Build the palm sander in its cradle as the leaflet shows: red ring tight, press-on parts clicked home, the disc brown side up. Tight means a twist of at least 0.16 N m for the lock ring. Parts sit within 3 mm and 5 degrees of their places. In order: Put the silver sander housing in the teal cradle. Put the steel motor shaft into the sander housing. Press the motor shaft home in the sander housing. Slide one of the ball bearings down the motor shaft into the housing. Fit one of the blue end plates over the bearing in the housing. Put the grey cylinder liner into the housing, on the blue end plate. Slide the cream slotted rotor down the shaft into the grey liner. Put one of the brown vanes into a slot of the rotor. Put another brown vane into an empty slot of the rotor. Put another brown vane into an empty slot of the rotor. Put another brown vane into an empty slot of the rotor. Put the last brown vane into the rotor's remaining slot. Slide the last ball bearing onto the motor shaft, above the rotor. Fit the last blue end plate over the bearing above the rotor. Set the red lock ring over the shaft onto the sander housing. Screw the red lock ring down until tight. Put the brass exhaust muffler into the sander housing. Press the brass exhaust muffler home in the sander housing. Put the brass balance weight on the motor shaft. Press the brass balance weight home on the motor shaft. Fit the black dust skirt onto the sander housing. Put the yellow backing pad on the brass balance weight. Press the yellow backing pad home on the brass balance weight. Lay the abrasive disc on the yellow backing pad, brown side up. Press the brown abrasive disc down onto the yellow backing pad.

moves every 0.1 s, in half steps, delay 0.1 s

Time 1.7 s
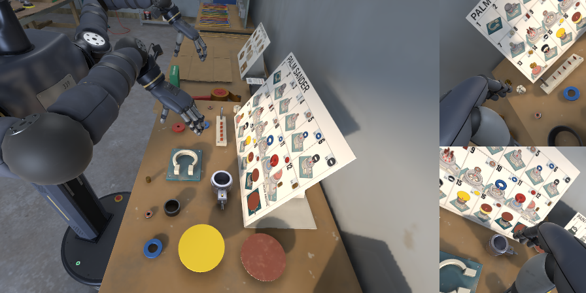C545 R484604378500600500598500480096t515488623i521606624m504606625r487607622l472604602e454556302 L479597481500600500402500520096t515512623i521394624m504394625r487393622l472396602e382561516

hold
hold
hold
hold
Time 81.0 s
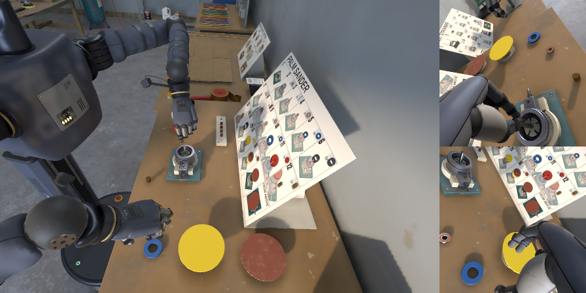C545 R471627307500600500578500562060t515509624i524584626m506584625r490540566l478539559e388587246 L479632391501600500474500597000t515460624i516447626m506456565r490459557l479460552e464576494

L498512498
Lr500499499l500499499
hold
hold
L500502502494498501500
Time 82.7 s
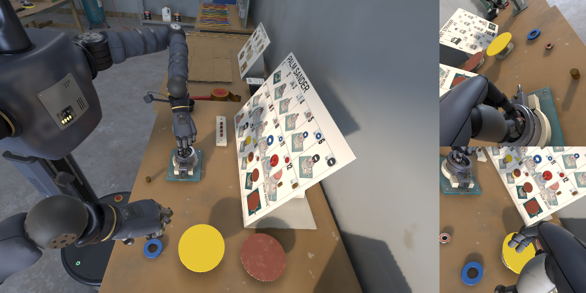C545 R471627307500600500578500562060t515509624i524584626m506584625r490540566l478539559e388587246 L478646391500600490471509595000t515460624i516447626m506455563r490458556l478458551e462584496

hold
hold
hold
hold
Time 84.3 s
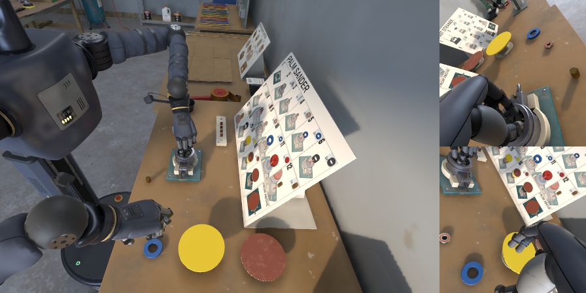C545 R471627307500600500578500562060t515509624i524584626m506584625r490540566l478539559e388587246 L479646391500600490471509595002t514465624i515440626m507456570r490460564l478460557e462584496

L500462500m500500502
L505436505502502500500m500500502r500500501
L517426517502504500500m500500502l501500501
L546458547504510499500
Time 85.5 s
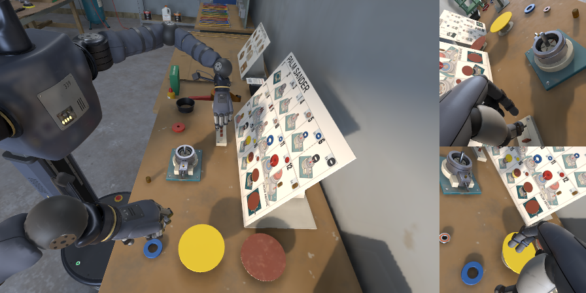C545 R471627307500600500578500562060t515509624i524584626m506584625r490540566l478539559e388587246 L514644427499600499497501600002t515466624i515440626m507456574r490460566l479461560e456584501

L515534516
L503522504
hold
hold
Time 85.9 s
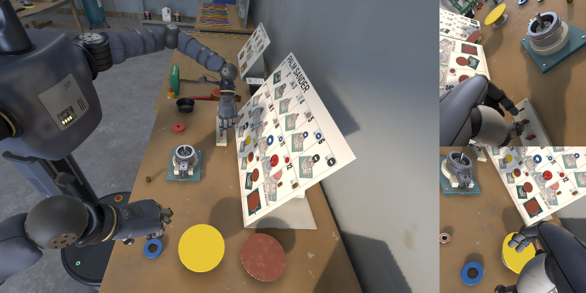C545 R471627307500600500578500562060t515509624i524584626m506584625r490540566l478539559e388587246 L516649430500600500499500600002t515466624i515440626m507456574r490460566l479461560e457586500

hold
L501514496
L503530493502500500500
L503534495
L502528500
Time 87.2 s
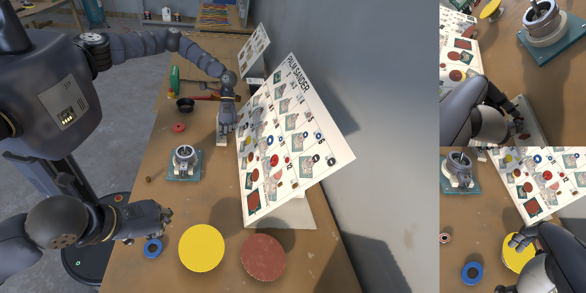C545 R471627307500600500578500562060t515509624i524584626m506584625r490540566l478539559e388587246 L516656429500600500499500600000t515462625i516446626m507456574r490460566l479461560e459588499

L500492500t501498499i501505498
L500476500t501493497i501508497m500500498r500500499l500499498
L495456495t501491496i502511496m500500497r500500497l501500497
L490436488500502500500i502510497e495472507
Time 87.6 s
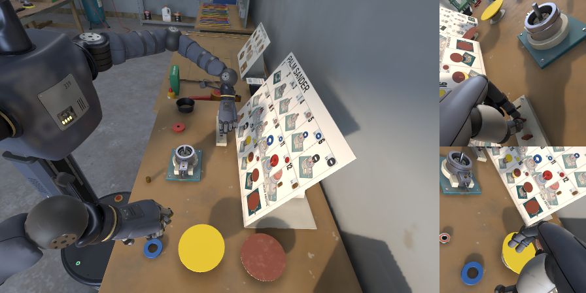C545 R471627307500600500578500562060t515509624i524584626m506584625r490540566l478539559e388587246 L516651428500600500499500600000t515461624i516448626m507456573r490460565l479461558e458587499

L474432468500510500500m500500497r500500497l501499497
L451444439500518500500m500500497r500500497l501500497
L431458416500522500500m500500497
L426464409500524500500m500500497r500500497l500500498
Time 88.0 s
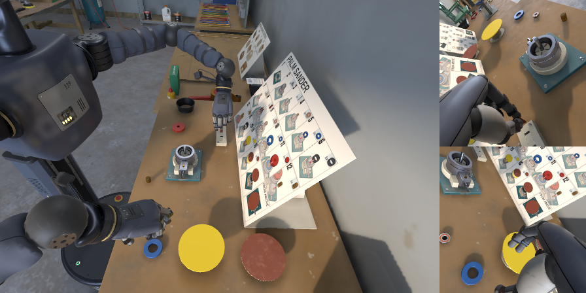C545 R471627307500600500578500562060t515509624i524584626m506584625r490540566l478539559e388588246 L505638414501600500512500599000t515461624i517448626m507456569r490460561l480461555e460582498

L426466409500526502500e531484468
L426468409500524502500i501509497m500500497r500499497l500500498e536478460
L433470416498522500500e534480460
L441478429498520500500t502491498m500500497l500499498
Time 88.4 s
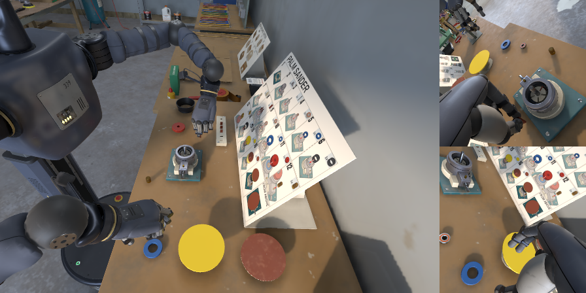C545 R471627307500600500578500562060t515509624i524584626m506584625r490540566l478539559e388588246 L490631395501600500530500595000t515461624i517448626m507456566r491459558l479461553e467578490

L457492448498514500500i501508497m500500497r499499498
L477514473500508502500
L492522491
Lt502490496i501506498m500499499r500498499l500499499
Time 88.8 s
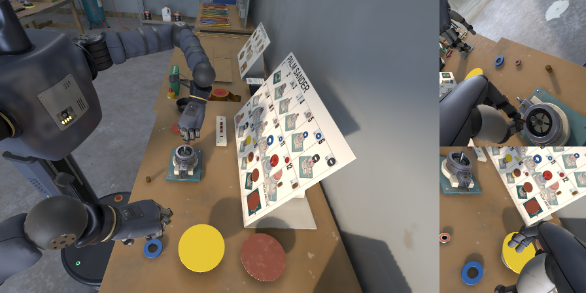C545 R471627307500600500578500562060t515509624i524584626m506584625r490540566l478539559e388587246 L485633390500600501535499594000t515463625i517450625m507456563r490458556l479459551e471579485

hold
hold
hold
L500502498500494500500
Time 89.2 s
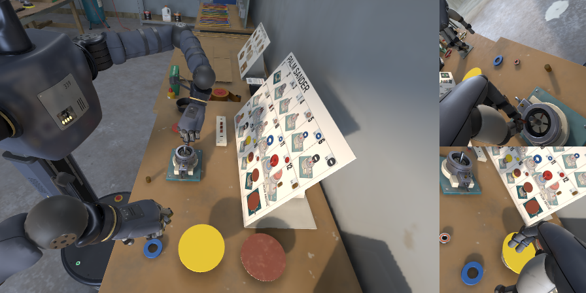C545 R471627307500600500578500562060t515509624i524584626m506584625r490540566l478539559e388587246 L485633390500600500534500594000t515463624i517450625m507455562r490457556l478458551e471579486

L502504498500490500500
L502506498500488500500
L501508496500490500500
L500518498500494500500
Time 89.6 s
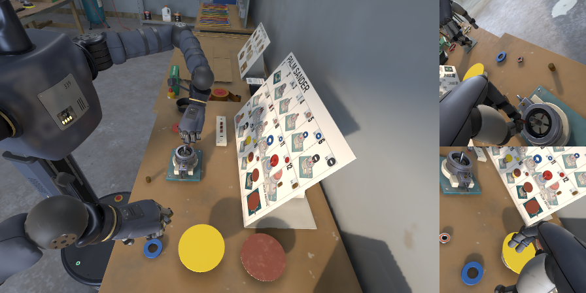C545 R471627307500600500578500562060t515509624i524584626m506584625r490540566l478539559e388587246 L485635389499600500527500596000t515463624i517450625m507455562r490457556l478458551e470579486

L500532500
L500540500
L500540500
L500528500t503489497i500505499e502508498
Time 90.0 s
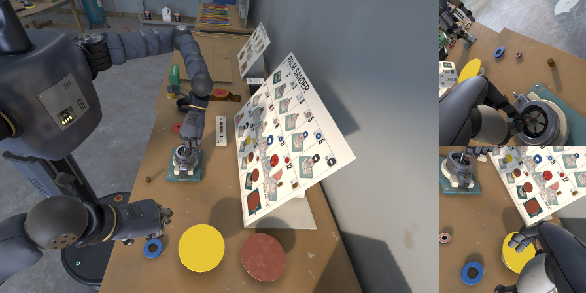C545 R471627307500600500578500562060t515509624i524584626m506584625r490540566l478539559e388587246 L485643389499600501526499596000t515463624i517450625m507455562r490457556l478458551e471583486

L500516500e502498498
L500510500
L498510500
Lt502491497i501509497
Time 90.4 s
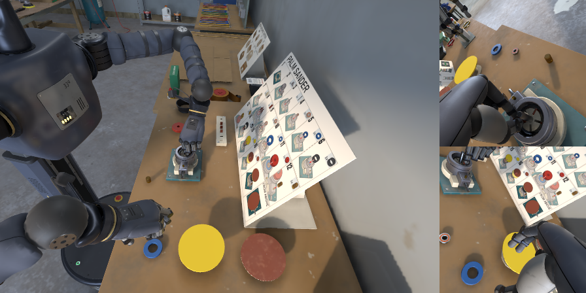C545 R471627307500600500578500562060t515509624i524584626m506584625r490540566l478539559e388587246 L485646389499600501526500596000t515461624i516447626m507455562r490457556l478458551e471583485

L500502500
hold
hold
Lt502493498i501507498
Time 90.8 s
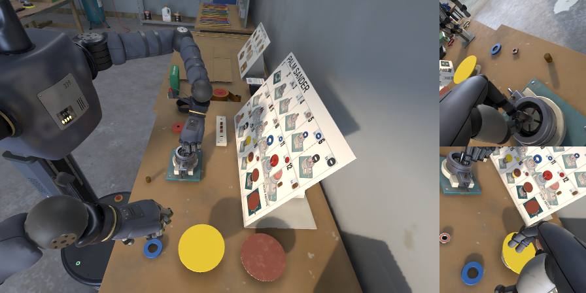C545 R471627307500600500578500562060t515509624i524584626m506584625r490540566l478539559e388587246 L485646389500600501526500596000t515461624i516447626m507455562r490457556l478458551e471583485

Lt500498499i500502499
Lt500501500i500499500
Lt500502500i500497500
Lt500502499i499495500
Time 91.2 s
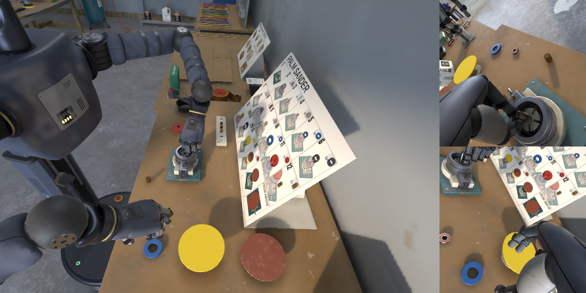C545 R471627307500600500578500562060t515509624i524584626m506584625r490540566l478539559e388587246 L485646389499600501526500596000t515464625i517448626m507455562r490457556l478458551e471583485

Lt501503499i499493500
Lt501504500i499490500m500501505r500502504l500501503
Li499492499m500502507
Lt500500501i499492499m500501508r500502507l501502506
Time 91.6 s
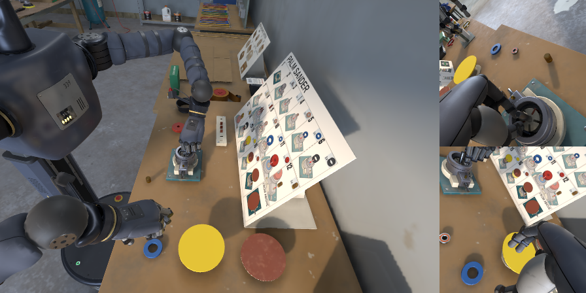C545 R471627307500600500578500562060t515509624i524584626m506584625r490540566l478539559e388587246 L485646389499600501526500596003t516467624i516443625m507456567r490458559l478459553e471583485

Li499493500r500500504l500501503
L500498498m499500505r500500502
L500484500m499500502r500500502l500500502
L500468500m500500502
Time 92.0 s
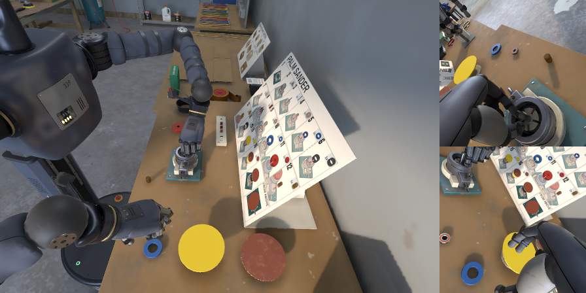C545 R471627307500600500578500562060t515509624i524584626m506584625r490540566l478539559e388587246 L485644389499600501526500596004t515466625i516438624m506456573r490459562l478460556e471583485

L500446502i500500501m500500501r500500502
L506434509500498500500i500503501r500500502l501500502
L525452538500492500500
L546482569500488500500i500503500r500501501e466494542
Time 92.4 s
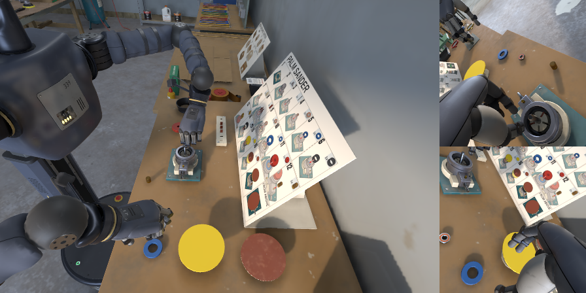C545 R471627307500600500578500562060t515509624i524584626m506584625r490540566l478539559e388587246 L489633395500600501523499597003t515466625i516439626m506457574r490459565l479461559e468579489

L558508590500486500500r500501501e460506549
L563522597500484500500e457510546
L563530597500484500500
L562530595500484500500
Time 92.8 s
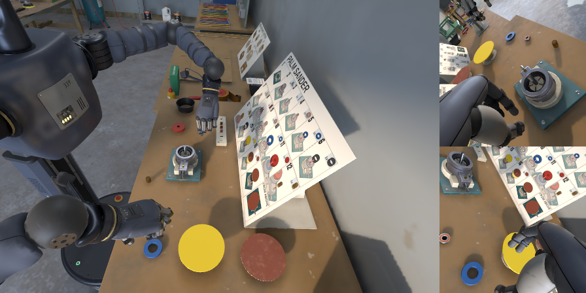C545 R471627307500600500578500562060t515509624i524584626m506584625r490540566l478539559e388588246 L501637413500600500513500599003t515466625i516440626m506457574r490460566l479461559e459581499

L560528593500484500500
L558530590500484500500
L549532577502486500500e488508510
L538532559502490498500e495502505
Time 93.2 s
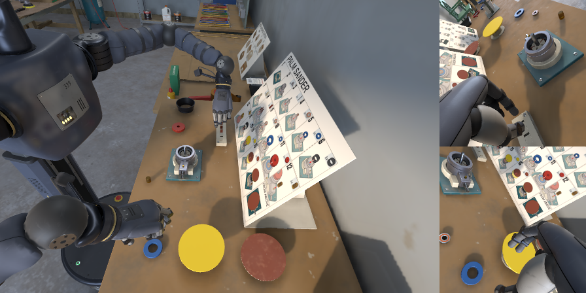C545 R471626307500600500578500562060t515509624i524584626m506584625r490540566l478539559e388587246 L514644433500600500500500600003t515466625i516440626m506457574r490460566l479461559e455584503

L522530533
L508528513
L500518502
hold
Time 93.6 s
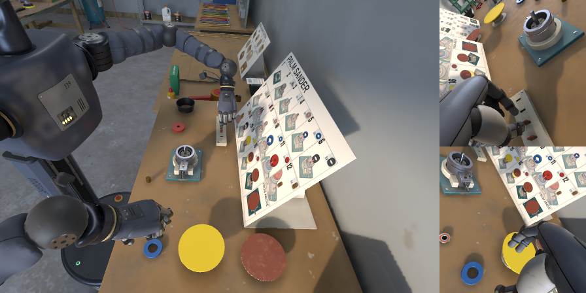C545 R471627307500600500578500562060t515509624i524584626m506584625r490540566l478539559e388588246 L516649436500600500499500600003t515466625i516440626m506457574r490460566l479461559e455585503

hold
hold
hold
L504514497
L505530495500498502500
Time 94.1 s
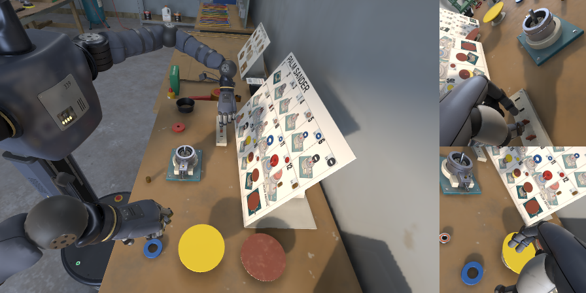C545 R471627307500600500578500562060t515509624i524584626m506584625r490540566l478539559e388588246 L516650436501600500499500600003t515466625i516440626m506457574r490460566l479461559e455585503

L503536495
L502530498500500500500
L500516500
hold
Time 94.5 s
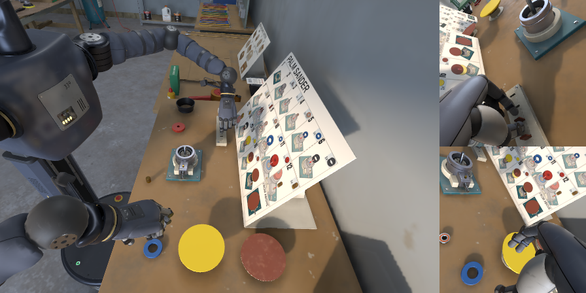C545 R471627307500600500578500562060t515509624i524584626m506584625r490540566l478539559e388588246 L517656435500600500499500600003t515466625i516440626m506457574r490460566l479461559e456588501

hold
hold
Lt499495500i500504500
Lt500494500i501505500
Lt500494500i501505500
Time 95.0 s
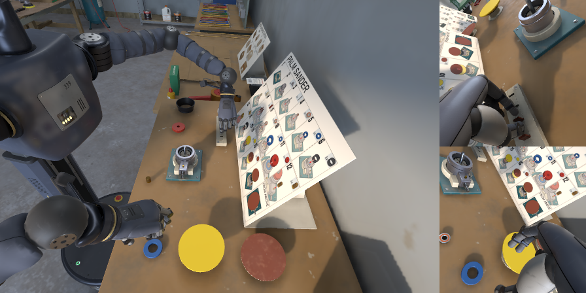C545 R471627307500600500578500562060t515509624i524584626m506584625r490540566l478539559e388588246 L516656435500600500499500600000t515464625i516442626m506457574r490460566l479461559e456588501

Lt500494500i501506500
L500498500t500497500
L500484500t500494498i500505498m500500499r500500499
L498464498500502500500t501490496i501509496m500500497r500500497l500500497
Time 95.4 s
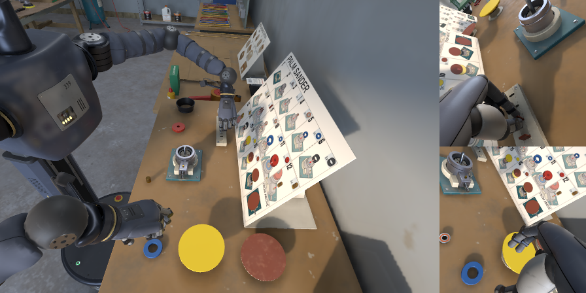C545 R471627307500600500578500562060t515509624i524584626m506584625r490540566l478539559e388588246 L516655436500600500499500600000t515460625i516446626m506456574r490460566l479461559e456587502

L490440489500508500500i501508496
L475428474500518500500t501489497i502510497m500500497r500500497
L452436445500538500500m500500497r500500497l501499498e516480487
L430456418500558500500m500500497r500500497l501499498e532484472
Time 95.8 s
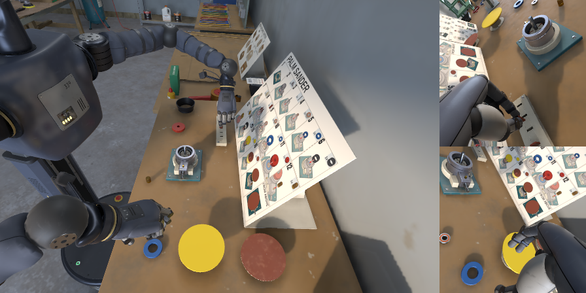C545 R471626307500600500578500562060t515509624i524584626m506584625r490540566l478539559e388587246 L513643432500600500509500600000t515459625i516445626m506456571r490460563l479461556e457583501

L420466408500566500500e544484460
L417468406500566502500i501510496m500500497r500500497l500500498
L418468408500566502500
L420470410500564502500m500500497r500499497l500500498
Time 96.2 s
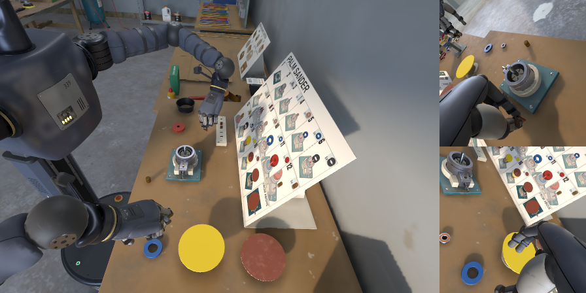C545 R471627307500600500578500562060t515509624i524584626m506584625r490540566l478539559e388587246 L496635412501600500554499584000t515459625i516446626m506456567r490460560l479460554e466581491

L430474418500558502500e549490431
L440482433500550500500m500500497l500499498e542488434
L461502458498532500500m500499498r499499499
L481520481498514502500
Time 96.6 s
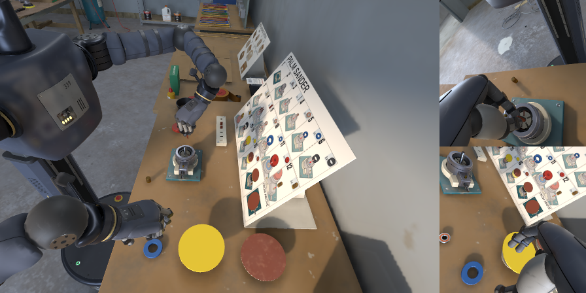C545 R471627306500600500578500562060t515509624i524584626m506584625r490540566l478539559e388588246 L481631395501600500584499554000t515459625i516446626m506456564r490459557l479459551e475580478

L495520495
L500508500500500500500m500499499r500499499
hold
hold
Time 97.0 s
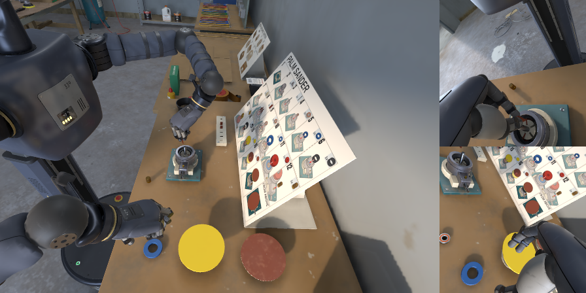C545 R471627307500600500578500562060t515509624i524584626m506584625r490540566l478539559e388587246 L480634394500600500585500553000t515459625i516446626m506455563r490458556l478459551e476581477

L504504499501498506500
L506512499500494510500
L504524499
L502532500
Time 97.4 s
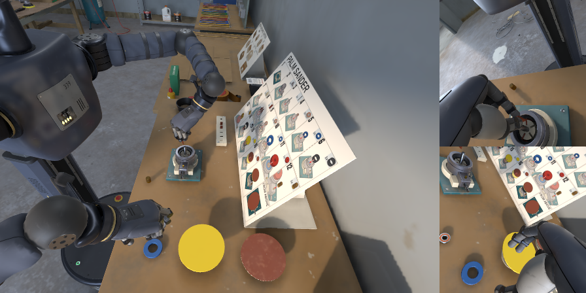C545 R471627307500600500578500562060t515509624i524584626m506584625r490540566l478539559e388588246 L480635394496600500584504555000t515459625i516446626m506454563r490458556l478459551e476583477

L500538500
L498540500
L498528500e501508496
L500518500500500500500e503500493
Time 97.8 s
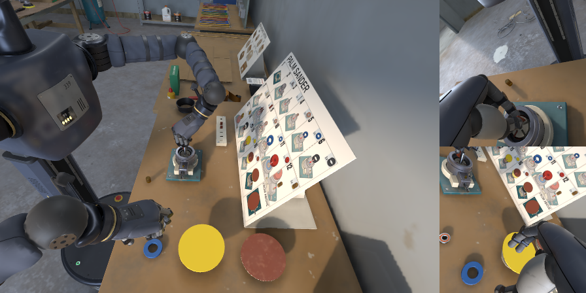C545 R471627307500600500578500562060t515509624i524584626m506584625r490540566l478539559e388587246 L480643394495600500583504555000t515459625i516446626m506454563r490458556l478459551e476586476

L502510500
L500510500
hold
hold
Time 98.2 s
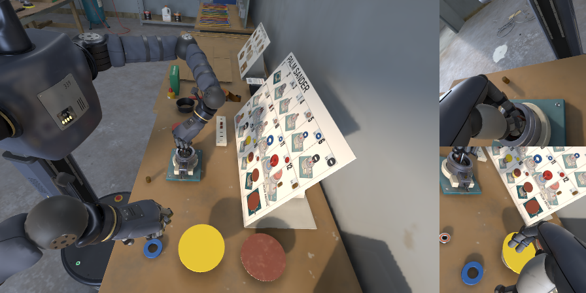C545 R471627307500600500578500562060t515509624i524584626m506584625r490540566l478539559e388587246 L481646394495600500583504555000t515459625i516446626m506454563r490458556l478459551e476587476

hold
Lt503490497r500499500
Lt501495498i501505498
Lt499500500i500500501r500501500
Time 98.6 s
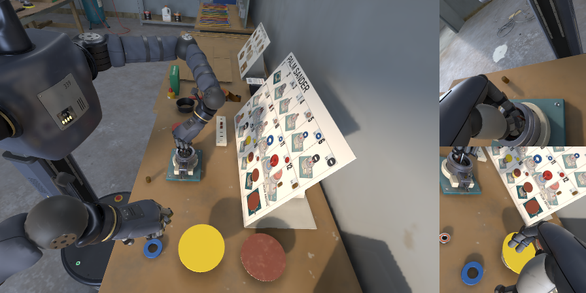C545 R471627307500600500578500562060t515509624i524584626m506584625r490540566l478539559e388587246 L481646394495600500583504555000t515459625i516446626m506454563r490458556l478459551e476587476

Lt500501500i500498500r500501500
Lt500503500i500498500
Lt500504500i499497499
Lt500507499i499494499m500500502r500501502l500501501
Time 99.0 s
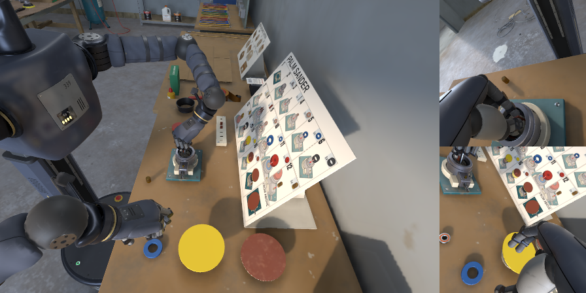C545 R471627307500600500578500562060t515509624i524584626m506584625r490540566l478539559e388587246 L480646394495600500583504555000t515461625i516444626m506454563r490458556l478459551e476587476

Lt500505500i499497500m500502506r500502503l501503503
Lm500501504r500501506l500502505
Lm500501507
Lm500499504r500500503l500500503
